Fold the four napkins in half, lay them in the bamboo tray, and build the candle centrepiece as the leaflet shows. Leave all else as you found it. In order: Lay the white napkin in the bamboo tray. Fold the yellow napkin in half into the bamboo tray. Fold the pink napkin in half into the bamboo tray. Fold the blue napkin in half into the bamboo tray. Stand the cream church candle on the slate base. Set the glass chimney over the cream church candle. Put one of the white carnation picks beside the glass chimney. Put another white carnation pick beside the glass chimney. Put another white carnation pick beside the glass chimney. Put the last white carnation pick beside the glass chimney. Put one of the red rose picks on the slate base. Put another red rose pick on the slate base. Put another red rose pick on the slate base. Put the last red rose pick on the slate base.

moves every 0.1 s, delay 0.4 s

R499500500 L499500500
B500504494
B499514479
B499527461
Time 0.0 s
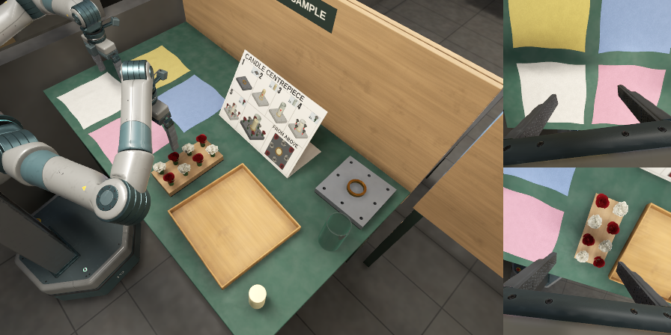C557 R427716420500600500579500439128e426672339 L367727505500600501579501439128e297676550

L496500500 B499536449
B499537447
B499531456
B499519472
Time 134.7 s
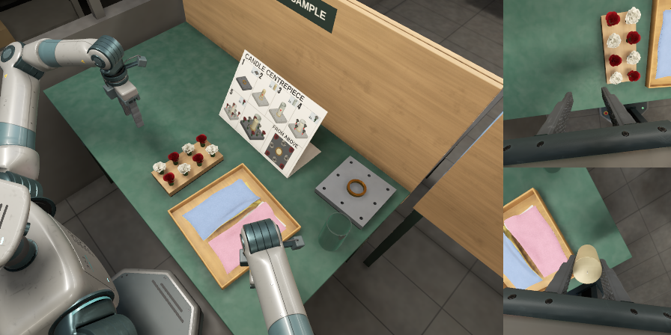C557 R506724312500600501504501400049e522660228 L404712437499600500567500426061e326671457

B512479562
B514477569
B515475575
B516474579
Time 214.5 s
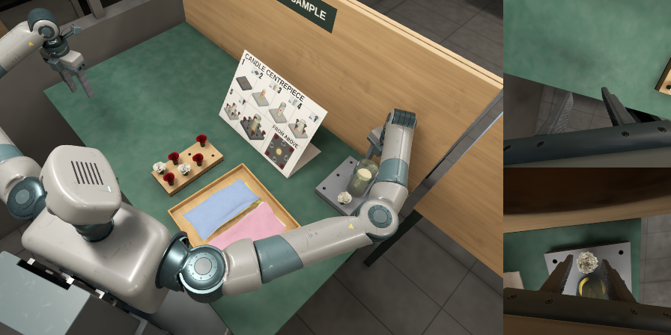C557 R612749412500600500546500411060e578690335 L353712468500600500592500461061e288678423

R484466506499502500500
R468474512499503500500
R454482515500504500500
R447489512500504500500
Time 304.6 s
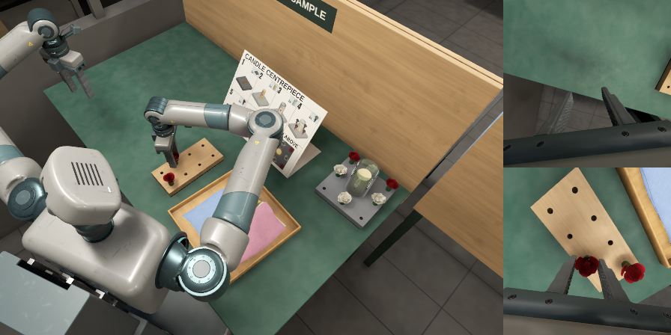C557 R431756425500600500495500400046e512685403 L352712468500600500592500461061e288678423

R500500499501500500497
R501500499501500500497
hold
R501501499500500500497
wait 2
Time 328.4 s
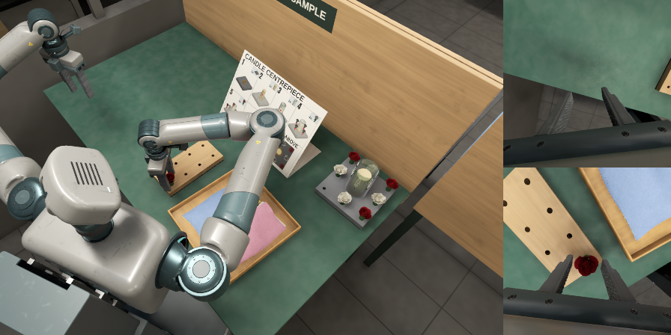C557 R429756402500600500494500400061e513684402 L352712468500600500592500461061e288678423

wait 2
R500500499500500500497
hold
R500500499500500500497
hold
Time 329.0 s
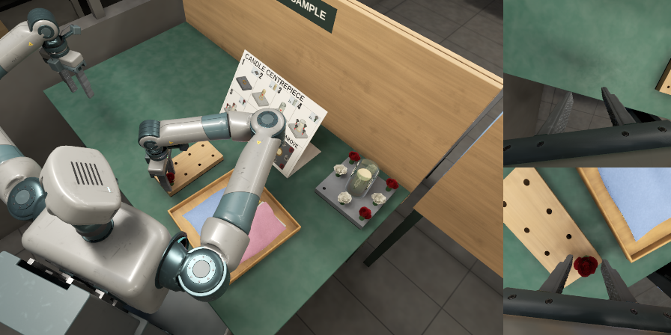C557 R429756402500600500494500400061e514684402 L352712468500600500592500461061e288678423

R501501499500500500497
hold
R501501499500500500497
hold
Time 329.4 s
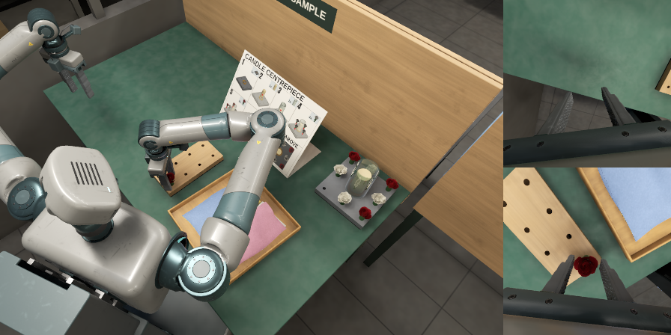C557 R429756402500600500494500400055e514684402 L352712468500600500592500461061e288678423

R500500499500500500497
hold
R500500499500500500497
hold
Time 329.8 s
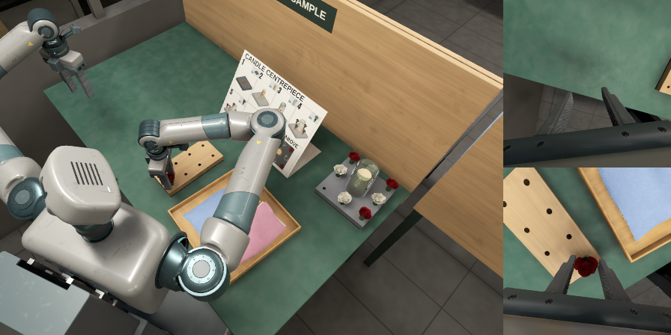C557 R429756402500600500494500400049e514684402 L352712468500600500592500461061e288678423

R500501499500500500497
hold
R501501499500500500497
R501501499501500501497
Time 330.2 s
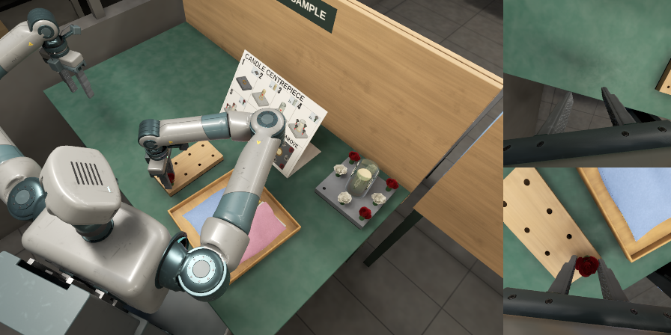C557 R429756402501600499494499400044e514684402 L352712468500600500592500461061e288678423

hold
hold
R500501499500500500497
hold
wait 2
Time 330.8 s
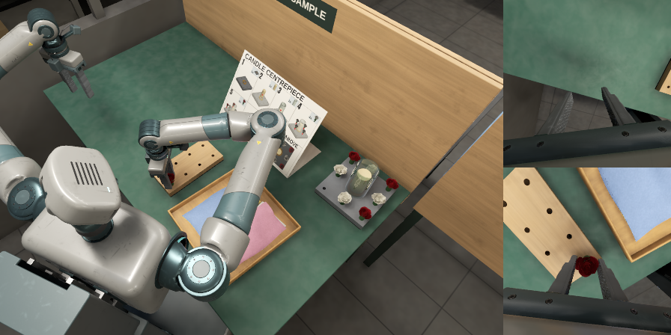C557 R429756402500600500494500400044e514684402 L352712468500600500592500461061e288678423

R501500499
R501498499
R501496499
R500495499
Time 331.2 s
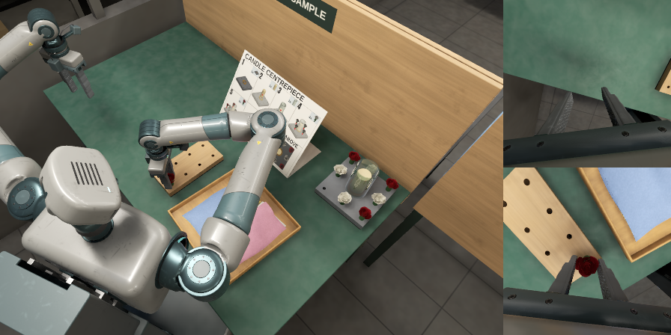C557 R429756402500600500494500400044e514684402 L352712468500600500592500461061e288678423

R500494498
R500494498
R500493499
R500493499
R500493499
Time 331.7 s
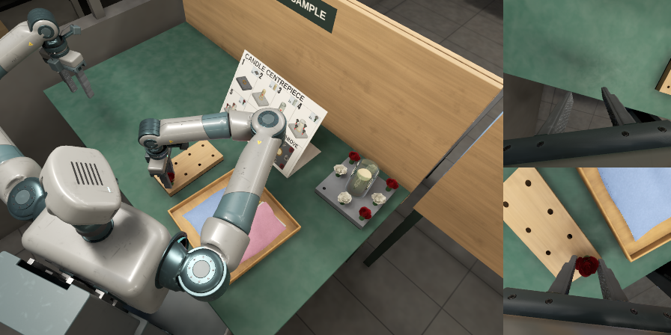C557 R429755402500600500494500400044e514683402 L352712468500600500592500461061e288678423

R501494499
R501494499
R501495499
R500496499
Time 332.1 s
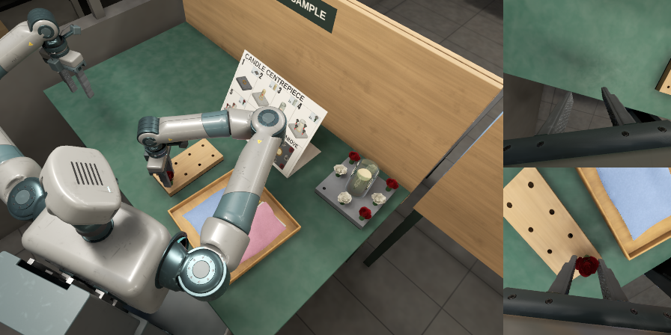C557 R429752402500600500494500400044e514681402 L352712468500600500592500461061e288678423

hold
R500499499
hold
hold
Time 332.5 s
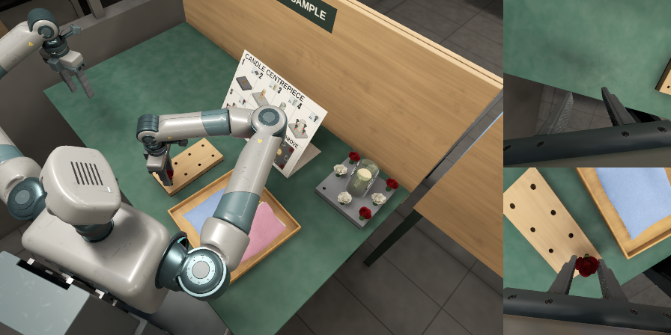C557 R429750402500600500494500400044e514680402 L352712468500600500592500461061e288678423

R501494498
R501487498
R501479499
R501474499
R505470497
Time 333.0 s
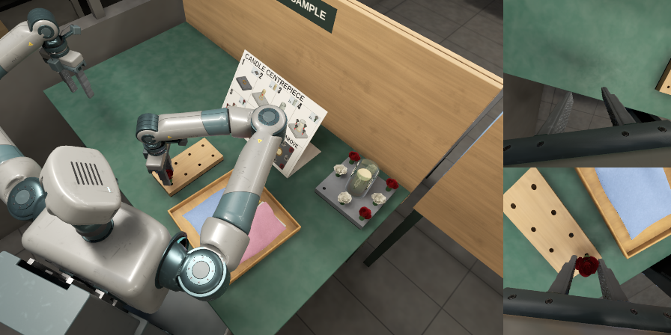C557 R429749402500600500494500400044e514679402 L352712468500600500592500461061e288678423

R512469494
R525471489
R537475485
R543481484
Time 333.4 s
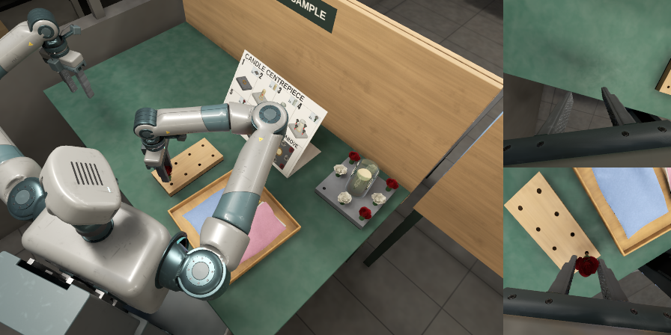C557 R430741402500600500494500400044e514674401 L352712468500600500592500461061e288678423

R545488486
R544493489500500499500
R544496493e540499473
R545497495
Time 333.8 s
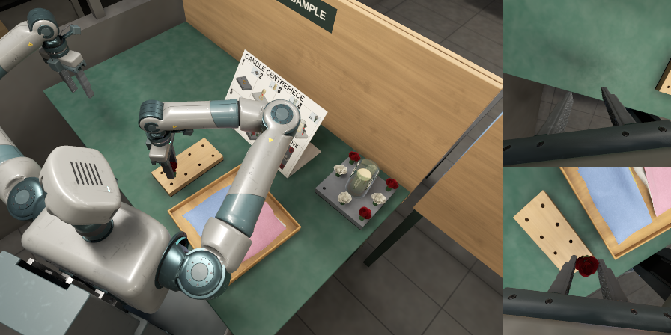C557 R438733399500600500494500400044e521670397 L352712468500600500592500461061e288678423

R546497497
R547498499
R547498500
R548498501
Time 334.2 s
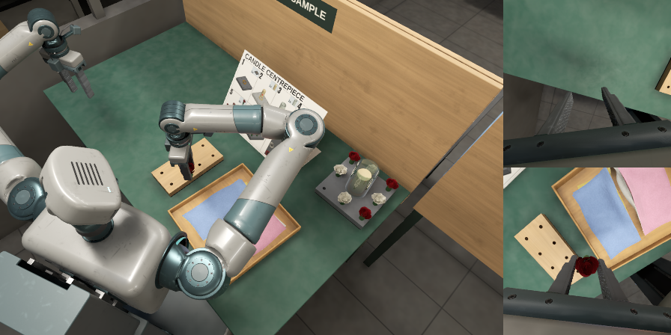C557 R455730396500600500494500400044e539669386 L352712468500600500592500461061e288678423

R548499502
R549499503
R549499503
R550499503e528507462
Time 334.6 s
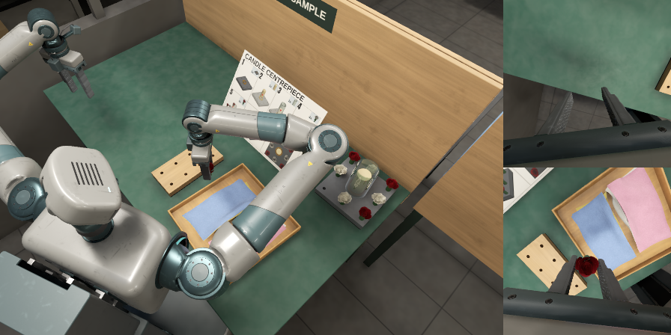C557 R471729396500600500494500400044e552672374 L352712468500600500592500461061e288678423

R549499503e526506462
R549500502e523506463
R549500501
R548500500
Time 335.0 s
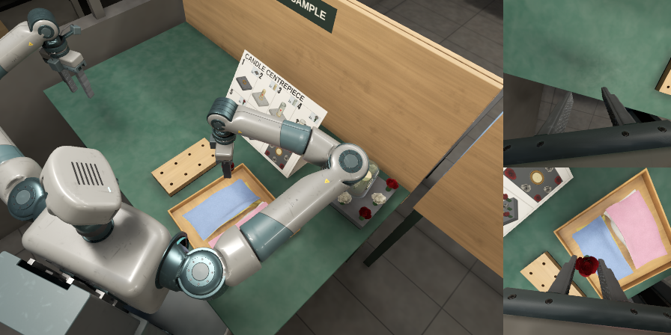C557 R488728398500600500494500400044e563675362 L352712468500600500592500461061e288678423

R548500500
R548501499
R548501498
R548501497
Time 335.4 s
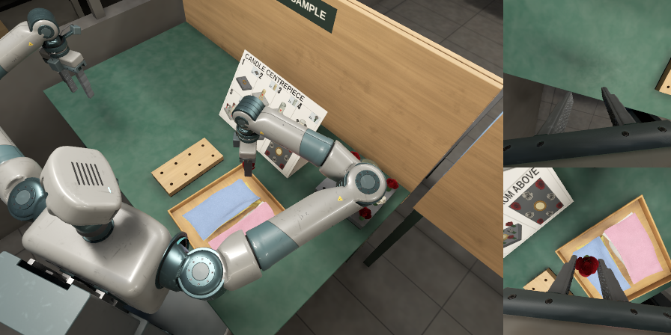C557 R502728399500600500494500400044e569677352 L352712468500600500592500461061e288678423

R548501496
R548501496e510505469
R547501496e508504472
R547501496e507502473
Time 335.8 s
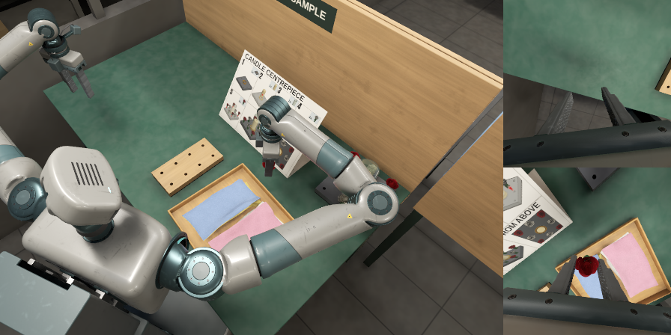C557 R518728399500600500494500400044e575680340 L352712468500600500592500461061e288678423

R547502496
R547502497
R546503497
R546503499
